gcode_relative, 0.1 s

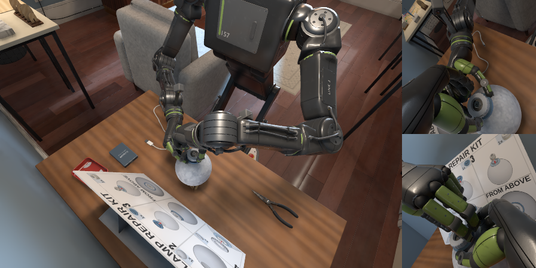R 474 96 145, 10 96 -25, 99 -9 6, 28, tips 14 17 124, 14 74 125, 6 45 63, -10 43 56, -22 42 51. L 475 103 172, 8 4 -100, 30 95 6, 47, tips 15 -16 125, 23 -78 126, 6 -78 125, -10 -40 64, -22 -39 59. Base. Camera 737 298 699, -50 -33 -80, -60 80 5

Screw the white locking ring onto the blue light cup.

T1 G91 G1 X0.0 Y0.0 Z0.0 A0.0 B0.0 C0.0 S12.8
T2 G91 G1 X-1.5 Y0.3 Z1.4 A0.0 B0.6 C0.0 S47.4
T2 M100 (ring) 0.0 0.0 1.0
